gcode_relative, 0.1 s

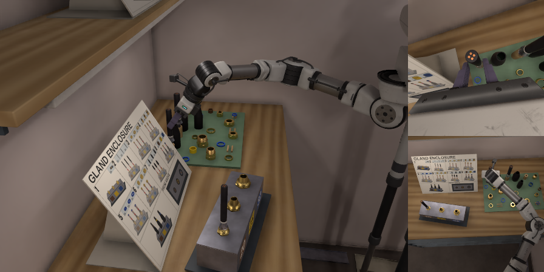R 942 94 147, 57 2 -82, 4 -100 0, 31. Base. Camera 563 1127 708, 22 -84 -49, -97 -24 -1

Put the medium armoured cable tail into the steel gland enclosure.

G91 G1 X3.6 Y0.7 Z-1.5
